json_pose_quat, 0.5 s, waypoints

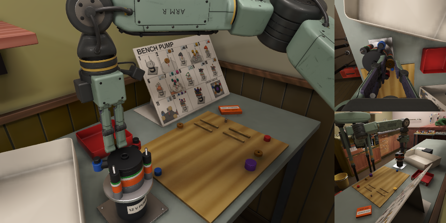R 615 320 963, 0 0 -100, 97 25 0, 21. Base. Camera 200 349 1237, 83 -31 -47, -36 -93 -2
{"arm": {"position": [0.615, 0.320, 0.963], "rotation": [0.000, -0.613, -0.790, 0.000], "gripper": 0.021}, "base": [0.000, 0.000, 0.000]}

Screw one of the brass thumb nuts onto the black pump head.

{"arm": {"rotation": [0.000, -0.227, -0.974, 0.000], "gripper": 0.037}}
